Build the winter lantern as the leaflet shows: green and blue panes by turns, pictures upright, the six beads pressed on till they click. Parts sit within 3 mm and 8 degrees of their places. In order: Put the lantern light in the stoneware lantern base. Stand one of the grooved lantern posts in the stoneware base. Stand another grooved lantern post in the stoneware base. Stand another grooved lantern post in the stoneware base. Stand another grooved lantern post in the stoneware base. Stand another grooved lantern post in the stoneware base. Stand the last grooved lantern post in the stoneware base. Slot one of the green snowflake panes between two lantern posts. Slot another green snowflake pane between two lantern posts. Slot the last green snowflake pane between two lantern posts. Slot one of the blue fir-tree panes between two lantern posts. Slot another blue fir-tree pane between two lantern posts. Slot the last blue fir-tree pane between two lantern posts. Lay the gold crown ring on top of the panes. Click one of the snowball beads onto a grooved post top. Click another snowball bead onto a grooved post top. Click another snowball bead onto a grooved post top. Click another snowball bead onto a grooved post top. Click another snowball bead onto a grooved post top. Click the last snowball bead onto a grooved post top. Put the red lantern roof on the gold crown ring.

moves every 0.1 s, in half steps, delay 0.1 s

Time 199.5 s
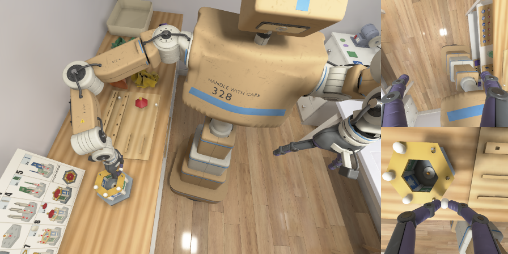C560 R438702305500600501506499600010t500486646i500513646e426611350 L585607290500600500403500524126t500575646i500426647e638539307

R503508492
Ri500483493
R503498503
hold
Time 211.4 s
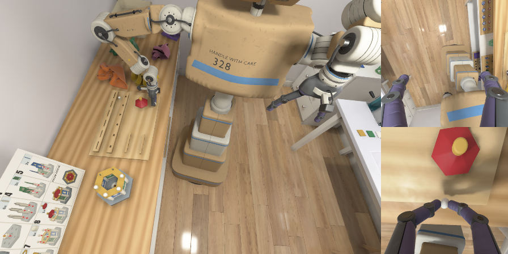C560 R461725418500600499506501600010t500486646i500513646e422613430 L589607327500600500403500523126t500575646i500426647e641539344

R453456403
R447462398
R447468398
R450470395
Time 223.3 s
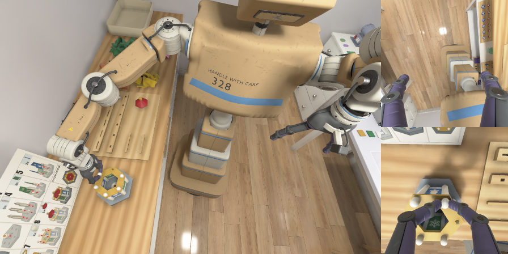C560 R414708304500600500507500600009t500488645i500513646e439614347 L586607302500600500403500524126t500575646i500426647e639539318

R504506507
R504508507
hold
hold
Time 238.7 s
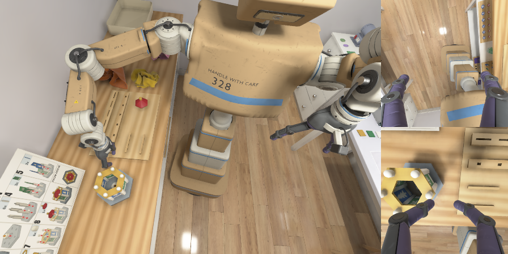C560 R428698323499600499507501600034t500474646i500524647e422607372 L586607302500600500403500524126t500575646i500426647e639539318

R517516618
R517520620
R517520618
R517520618
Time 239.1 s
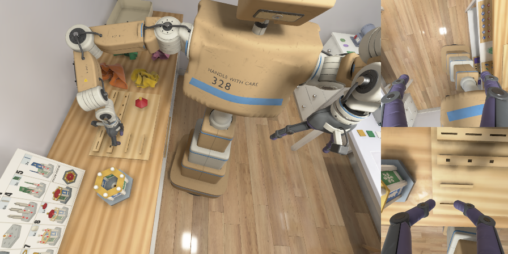C560 R431702349499600500507500600032t500476646i500524647e417605393 L586607302500600500403500524126t500575646i500426647e639539318

R517520618
R517520618
R517520618
R516518616
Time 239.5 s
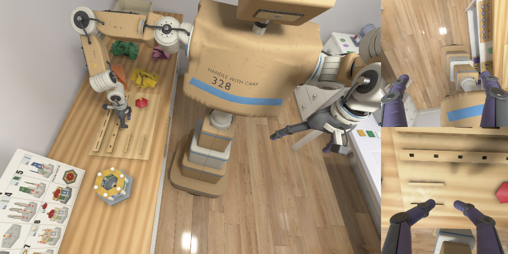C560 R435707375499600500507500600032t500476646i500524647e418599411 L586607302500600500403500524126t500575646i500426647e638539318

R516518619
R517520618
R517520615
R515518609
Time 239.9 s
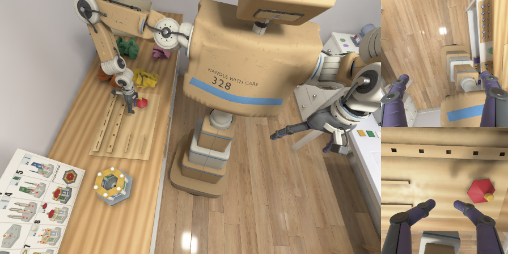C560 R439713404500600501507499600032t500476646i500524647e422591422 L586607302500600500403500524126t500575646i500426647e638539318

R513516596e494508489
R511510576e492518477
R507504550
R505502526
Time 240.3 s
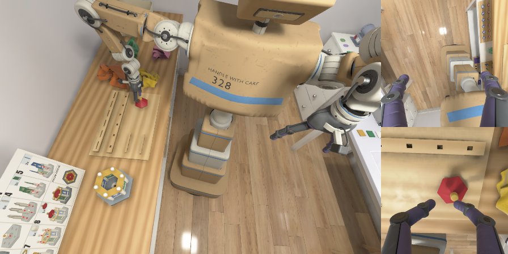C560 R441716424500600500507500600032t500476646i500524647e420594419 L586607302500600500403500524126t500575646i500426647e638539318

R503500509
hold
hold
hold
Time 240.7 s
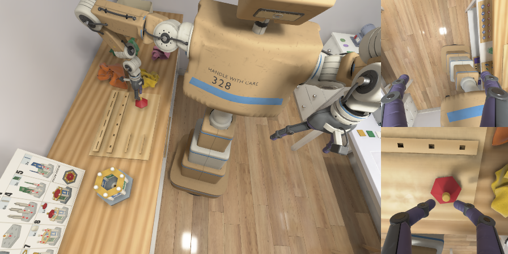C560 R441716425500600500507500600032t500476646i500524647e420594419 L586607302500600500403500524126t500575646i500426647e638539318

hold
R503498500
R504500499
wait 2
R501496501
hold
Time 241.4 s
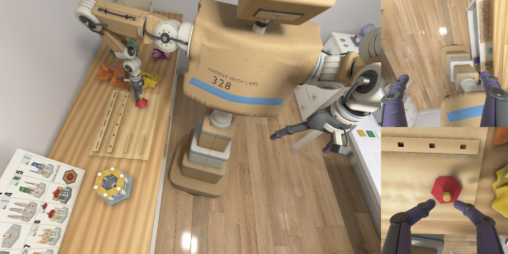C560 R441717425500600500507500600032t500476646i500524647e420595419 L586607302500600500403500524126t500575646i500426647e638539318

R500506503
R499520507
R498528510
R500530506
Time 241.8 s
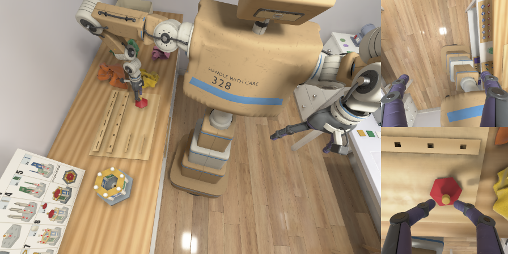C560 R441721426500600500507500600032t500476646i500524647e420599417 L586607302500600500403500524126t500575646i500426647e638539318

R503522503
R503508500501500501500
hold
hold
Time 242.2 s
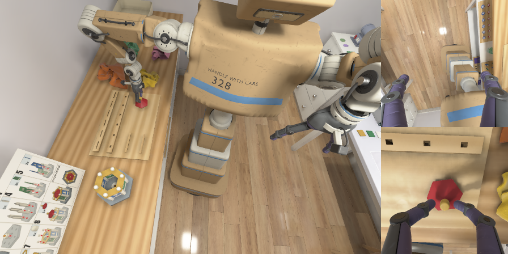C560 R441724426500600501507499600032t500476646i500524647e420603415 L586607302500600500403500524126t500575646i500426647e638539318

hold
Rt500505500i500494500
R503498503
Rt500505500i500494500
R504498501t500505500i500494500
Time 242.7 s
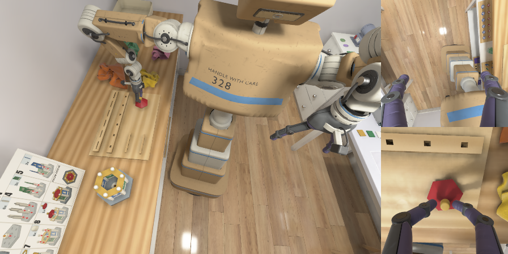C560 R441724426499600501507499600025t500479646i500521647e420603415 L586607302500600500403500524126t500575646i500426647e638539318

Rt500505500i500494500
Rt500505500i500494500
Rt500505500i500499499
Rt500504498i500492496
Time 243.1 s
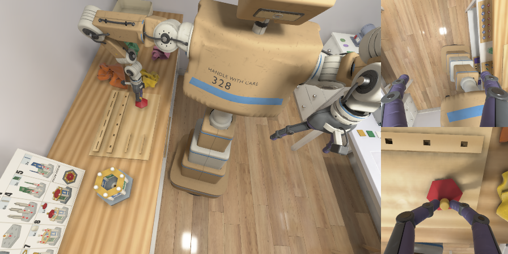C560 R441724426499600501507499600014t500485647i500516647e420603415 L586607302500600500403500524126t500575646i500426647e638539318

Rt500509496i500484493
Rt500513494i500477490
Rt500513494
hold
hold
Rt500513494
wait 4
R501486499
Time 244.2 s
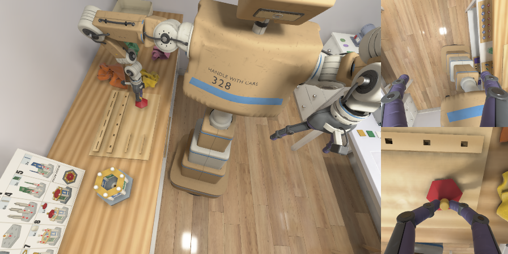C560 R441724426500600501507499600012t500486646i500514646e420603415 L586607302500600500403500524126t500575646i500426647e638539318

R501468496
R500454475e501446513 Le496500499
R496448445500502500500e504436513
R492450421500504500500e506442509
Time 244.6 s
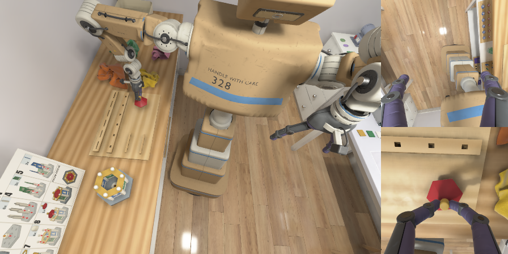C560 R441717422499600501507499600012t500486646i500514646e420593418 L586607302500600500403500524126t500575646i500426647e638539318

R490456401e506460506
R491462394501504499500
R491468394
R490470392500504500500
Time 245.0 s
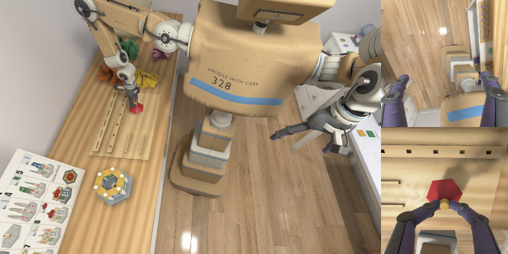C560 R438709400500600501510499599012t500486646i500514646e420588418 L586607301500600500403500524126t500575646i500426647e638539318

R488472391500504500500
R488474394500504500500
R490472392
R491472391501504501500
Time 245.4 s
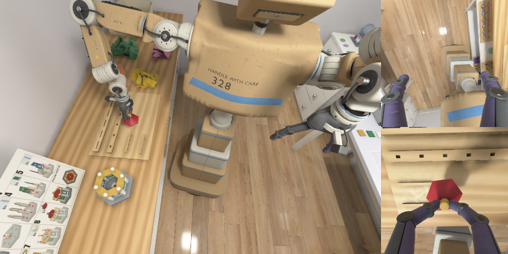C560 R435704379500600500513500599012t500486646i500514646e419594413 L586607302500600500403500524126t500575646i500426647e638539318

R491472394501504501500
R491472391500504500500e499552419
R491472394e504540412
R491472394501502501500e508526405
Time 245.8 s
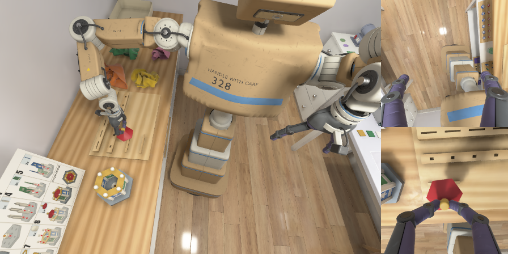C560 R432698354501600500516500599012t500486646i500514646e417606399 L586607301500600500403500524126t500575646i500426647e638539318

R493474395501504501500e512506398
R493472390500504503500e518486396
R490472390500504503500e526476393
R490474390e536464394
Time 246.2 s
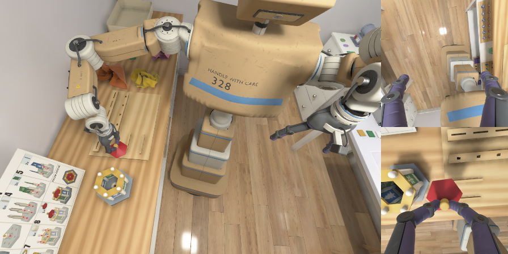C560 R430692327501600501519499598012t500486646i500514646e421606372 L586607301500600500403500524126t500575646i500426647e639539318

R490478392499504501500e546460390
R491486400e559466400
R491498411497502503500e566482404
R492510438e560502430
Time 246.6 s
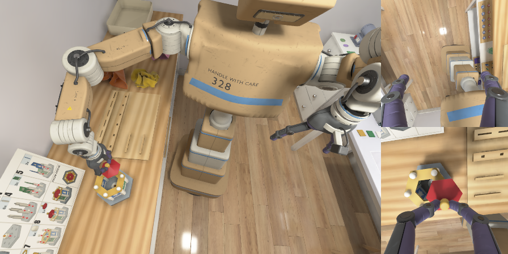C560 R427689306501600502522498598012t500486645i500514646e430600354 L586607301500600500403500524126t500575646i500426647e639539318

R497522466497502503500e541516457
R502524490
hold
hold
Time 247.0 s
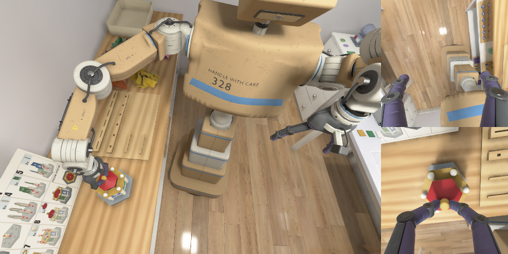C560 R426693296500600501523499597012t500486646i500514646e438601344 L586607301500600500403500524126t500575646i500426647e639539318

hold
hold
hold
hold
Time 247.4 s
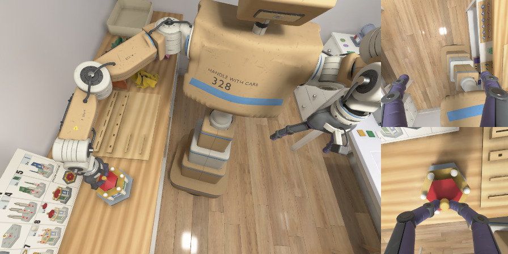C560 R426693296500600500523500597012t500486645i500514646e438601344 L586607302500600500403500524126t500575646i500426647e639539318

R504496507t500514494i500480492
hold
R503494506
hold
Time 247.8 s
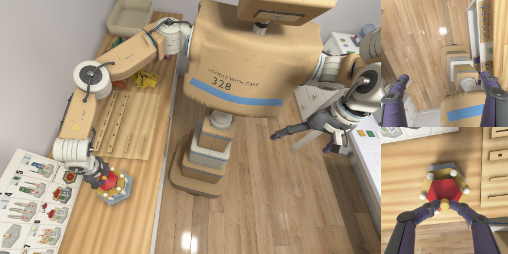C560 R426694297500600500523500597012t500486645i500514647e438601345 L586607302500600500403500524126t500575646i500426647e639539318

hold
hold
R504496501504498501500
R506496500507498501500
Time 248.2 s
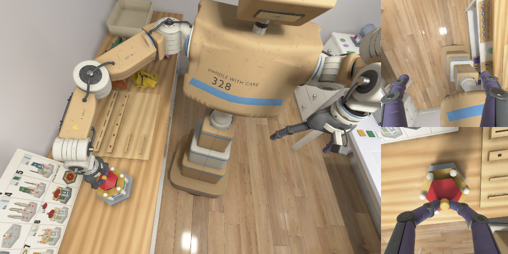C560 R426693297500600500523500597012t500486646i500514647e437601345 L586607301500600500403500524126t500575646i500426647e639539318

R506498500504498501500
R504504504
R503506506
R501506504
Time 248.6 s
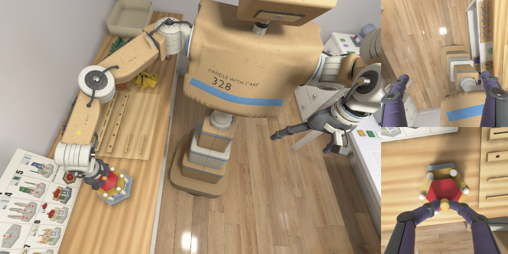C560 R426694296499600504521496598012t500486646i500514647e441602342 L586607301500600500403500524126t500575646i500426647e639539318

R503508503
R506508503
R504506504
R503504503
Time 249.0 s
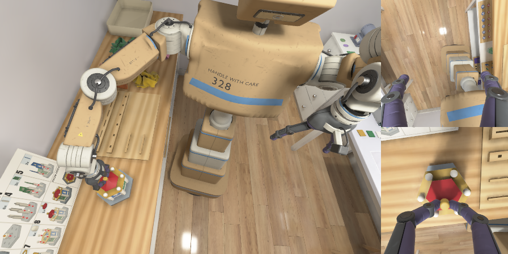C560 R426697296499600504521497598012t500486646i500514647e442604341 L586607302500600500403500524126t500575646i500426647e639539318

R504504504
R504504504
hold
hold
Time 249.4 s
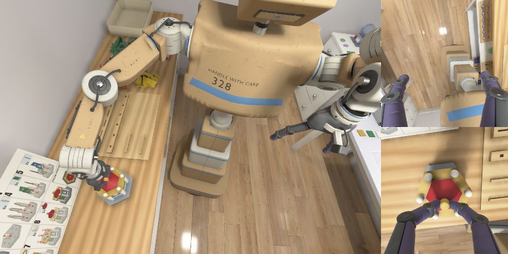C560 R426699296499600504521497598012t500486646i500514647e443606340 L586607302500600500403500524126t500575646i500426647e639539318

hold
Rt500507497i500489496
Rt500499500i500499500
R503494506t500498500i500502500
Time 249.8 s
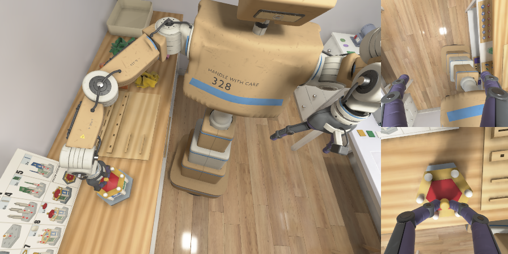C560 R426699296499600504521497598013t500485646i500514647e443606340 L586607301500600500403500524126t500575646i500426647e639539318

Rt500496500i500504500
R504494504t500490500i500511499
R504490504t500482500i500518499
R504476504t500487500i500515500
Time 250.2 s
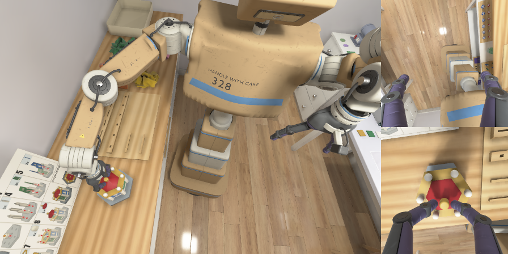C560 R426699296499600504521497598028t500477646i500521647e442605341 L586607302500600500403500524126t500575646i500426647e639539318

R501458507497500500500t500493500i500509500
R500436514i500503500
R497418520
R497414523499500499500e477438525
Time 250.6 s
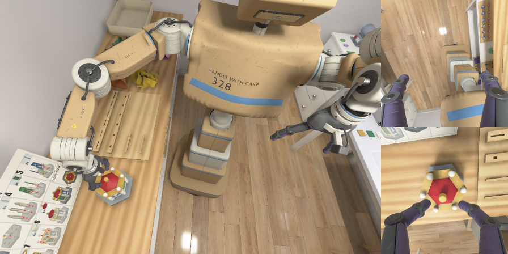C560 R425685298499600502521498598050t500467646i500533647e436596346 L586607302500600500403500524126t500575646i500426647e639539318

R497422523e481438524
R497438517499500499500e491456517
R500456511e499474507
R501476507e503486500
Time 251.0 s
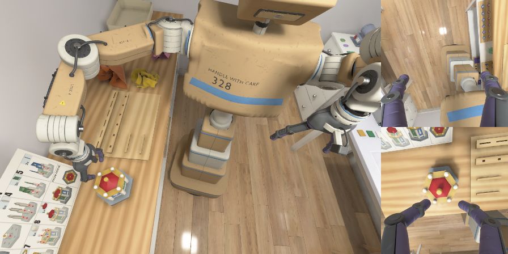C560 R424672301500600500521500598050t500467646i500533647e432586352 L586607302500600500403500524126t500575646i500426647e639539318

hold
R503496503
hold
hold
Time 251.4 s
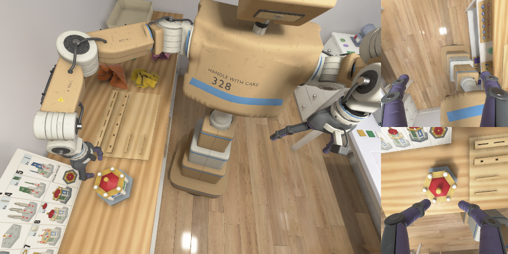C560 R424672302500600500521500598050t500467646i500533647e432585352 L586607301500600500403500524126t500575646i500426647e639539318

hold
hold
hold
hold
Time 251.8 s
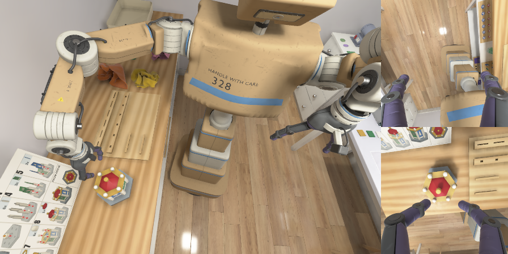C560 R424671302500600501521500598050t500467646i500533647e432585352 L586607302500600500403500524126t500575646i500426647e639539318

hold
hold
hold
hold
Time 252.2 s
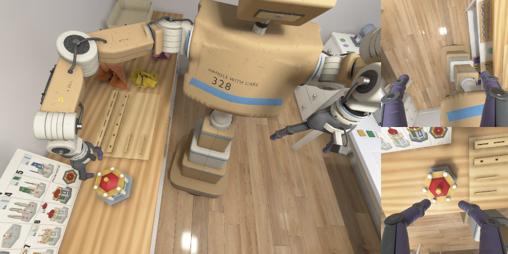C560 R424672302500600501521500598050t500467646i500533647e432585352 L586607301500600500403500524126t500575646i500426647e639539318

done
